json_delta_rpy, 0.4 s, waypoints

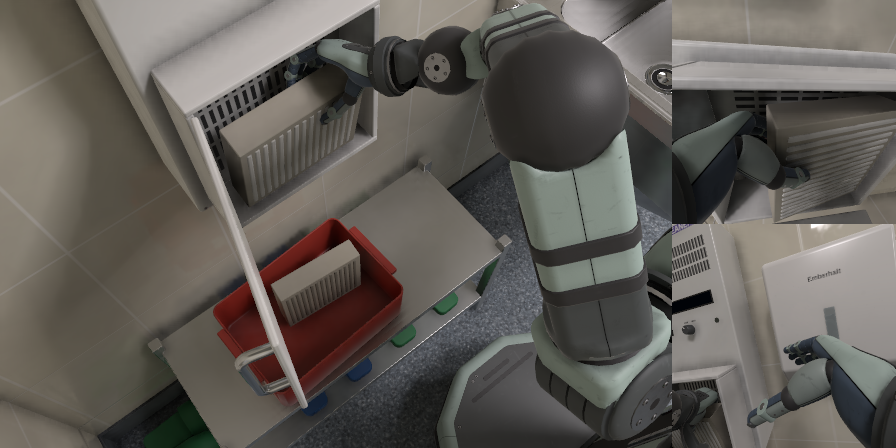R 432 -51 1282, 39 87 -31, 89 -27 37, 81, tips 13 -10 103, 18 89 104, 3 90 105, -11 90 102. L 529 226 1143, 22 61 -76, -97 3 -25, 39, tips 12 -9 105, 18 -61 105, 4 -62 105, -10 -62 102. Camera 94 478 1768, 39 -24 -89, -60 -80 -5

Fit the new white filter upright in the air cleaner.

{"right": {"position": {"x": -0.3, "y": -0.3, "z": 0.3}, "rotation": {"roll": 0.0, "pitch": -0.1, "yaw": 0.0}}, "left": {"position": {"x": 0.0, "y": -0.4, "z": -6.4}, "rotation": {"roll": 0.0, "pitch": -0.2, "yaw": -0.1}, "grip": 0.31, "thumb": {"thumb_x": 0.2, "thumb_y": -16.1, "thumb_z": -2.0}, "index": {"index_x": -0.3, "index_y": 7.5, "index_z": -0.9}, "middle": {"middle_x": 0.1, "middle_y": 4.4, "middle_z": -1.0}, "ring": {"ring_x": 0.3, "ring_y": 2.2, "ring_z": 0.0}}}
